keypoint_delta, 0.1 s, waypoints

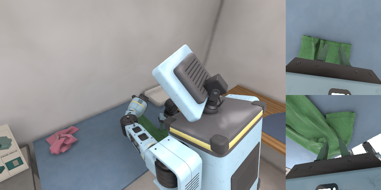R 170 820 739, -17 98 -13, 98 18 4, 33. L -39 833 926, -25 91 32, 87 7 49, 34. Base. Camera 911, 1 57 82, 100 -2 0

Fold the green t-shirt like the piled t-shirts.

R511501508499498495489499498 L508500504504499503504502503 B500500500
